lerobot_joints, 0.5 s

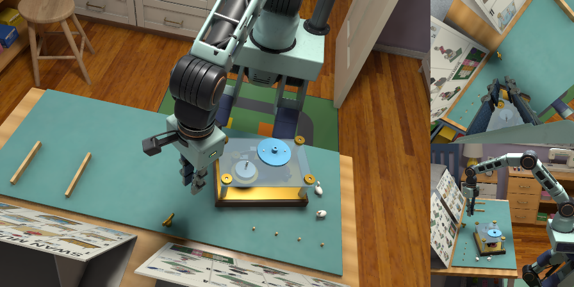R joints 6 40 -8 75 6 65 22, 609 -107 151, 0 0 -100, -58 -81 0, 17. Torso joints 279. Base. Camera 980 -31 772, -61 -7 -79, -22 97 9
{"j1.pos": 5.8, "j2.pos": 40.3, "j3.pos": -7.8, "j4.pos": 74.9, "j5.pos": 5.6, "j6.pos": 65.4, "j7.pos": 21.6, "grip.pos": 12, "t1.pos": 279.2, "forward.pos": 0.0, "left.pos": 0.0, "turn_left.pos": 0.0}

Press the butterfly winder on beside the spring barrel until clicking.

{"j1.pos": 10.7, "j2.pos": 51.3, "j3.pos": -5.4, "j4.pos": 62.5, "j5.pos": 4.8, "j6.pos": 66.2, "j7.pos": 9.8, "grip.pos": 12, "t1.pos": 279.3, "forward.pos": -0.1, "left.pos": 0.0, "turn_left.pos": 0.0}
